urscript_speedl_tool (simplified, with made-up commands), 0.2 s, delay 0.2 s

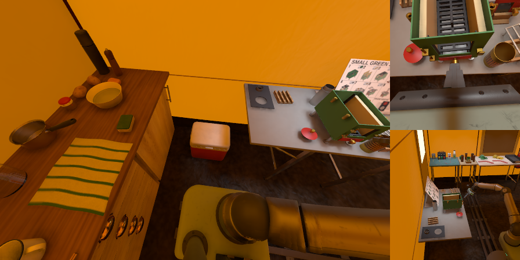R 810 507 296, 6 78 63, 100 0 -10, 0. Base. Camera 667, 0 82 57, 100 0 0

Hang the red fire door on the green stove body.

speedl(in_tool([0.000, 0.000, 0.000, 0.00, 0.00, 0.00]), a=5)
rq_move(255)
set_base([-0.005, -0.185, 0.00])
